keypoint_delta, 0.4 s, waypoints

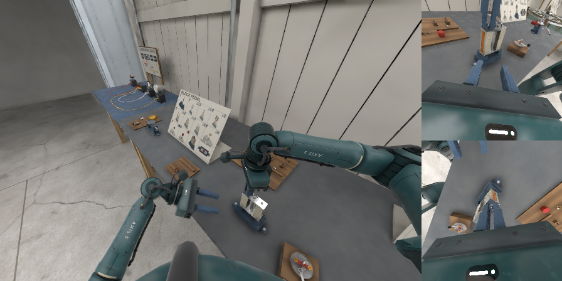R 124 406 269, 1 100 -1, -4 1 100, 9. L 14 453 248, 94 34 -4, -5 2 -100, 40. Base. Camera 547, 0 60 80, 100 0 0

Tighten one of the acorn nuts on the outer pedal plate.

R499500499482500517515500485 L499500500 B500500500
